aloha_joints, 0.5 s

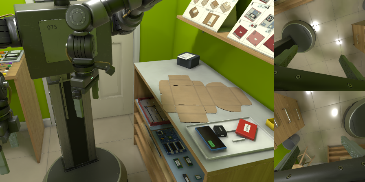R joints 112 41 -115 124 -71 0 92, 473 -275 159, 14 0 -99, -97 19 -13, 110. L joints 119 -3 -105 114 -63 20 76, 386 -18 209, 0 0 -100, 74 -67 0, 110. Torso joints 718. Base. Camera 1044 -170 633, -77 40 -49, 45 89 1
[2.081, -0.058, -1.837, 1.986, -1.092, 0.350, 1.325, 1.00, 1.957, 0.716, -2.003, 2.164, -1.242, 0.008, 1.604, 1.00, 0.718, 0.000, 0.000, 0.000]

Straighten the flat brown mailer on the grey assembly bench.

[2.079, -0.055, -1.839, 1.984, -1.094, 0.350, 1.328, 1.00, 1.955, 0.711, -2.002, 2.158, -1.242, 0.010, 1.604, 1.00, 0.718, 0.005, 0.000, 0.186]
